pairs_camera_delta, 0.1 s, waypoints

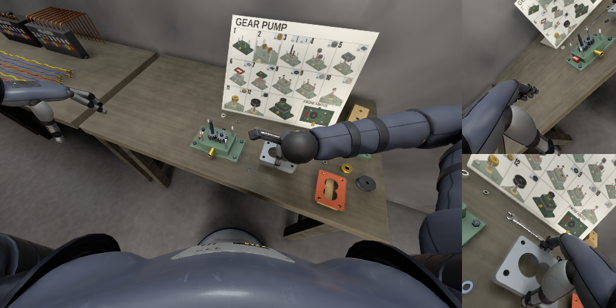R 171 0 565, 1 52 85, 37 -79 48, 87, tips 15 -4 125, 24 98 125, 6 98 125, -10 42 56, -22 42 51. L -391 -81 423, 0 52 85, -52 73 -45, 96, tips 15 12 123, 21 -106 124, 4 -106 125, -13 -107 122, -28 -104 102. Base. Head 1 58. Camera 1411, 0 -52 -85

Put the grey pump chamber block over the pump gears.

R: position x=-39 y=-33 z=-18 rotation rx=+0.7 ry=-0.2 rz=+0.0 grip=-14 thumb thumb_x=+2 thumb_y=+39 thumb_z=-1 index index_x=-1 index_y=-20 index_z=+1 middle middle_x=+0 middle_y=-19 middle_z=-1 ring ring_x=+1 ring_y=-1 ring_z=+1 little little_x=+0 little_y=+0 little_z=+0 | L: position x=-1 y=+0 z=-1 rotation rx=+0.0 ry=+0.1 rz=-0.1 | base forward=+0 left=+0 turn_left=+0.0
